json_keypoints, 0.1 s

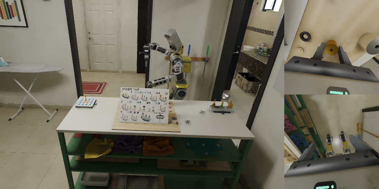R 404 7 262, 0 0 -100, 0 -100 0, 110. L 348 599 32, 0 0 -100, 42 -91 0, 44. Base. Camera 341 2206 927, 4 -90 -44, -100 -6 3
{"right": {"points": [404.4, 6.9, 382.4, 404.6, 71.9, 262.4, 404.3, -58.1, 262.4]}, "left": {"points": [348.3, 599.0, 152.1, 361.2, 570.1, 32.0, 334.6, 628.4, 32.2]}, "base": [0.0, 0.0, 0.000]}

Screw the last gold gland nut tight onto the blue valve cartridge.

{"left": {"points": [348.3, 599.0, 152.2, 358.3, 576.5, 32.1, 337.6, 622.0, 32.3]}, "base": [-0.3, 0.0, 0.000]}
